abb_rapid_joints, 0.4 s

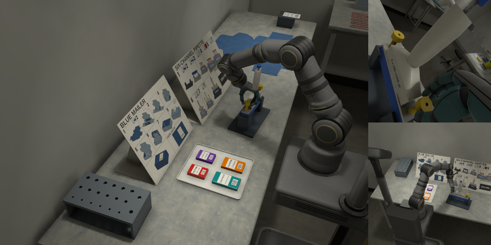R joints 15 33 -9 93 -21 81 142, 378 -218 151, 0 0 -100, -92 -40 0, 25, tips 13 21 104, 20 58 105, 5 58 105. Torso joints 573. Base. Camera 172 975 991, 30 -72 -63, -92 -39 2
MoveAbsJ [14.8,33.1,-9.1,93.3,-21.2,81.1,141.5], vmax, fine, tool0;
g_MoveTo 24.9;
Set_thumb [12.8,20.6,104.3];
Set_index [20.4,57.7,105.0];
Set_middle [4.9,58.3,105.0];
Set_torso [572.7];
Set_base [0.0,0.0,0.0];

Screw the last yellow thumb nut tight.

MoveAbsJ [11.7,13.8,-8.0,122.5,-50.9,46.8,113.4], vmax, fine, tool0;
g_MoveTo 30.2;
Set_thumb [12.1,17.9,104.3];
Set_index [20.4,59.6,104.9];
Set_middle [4.8,60.8,105.0];
Set_base [0.1,0.2,0.0];
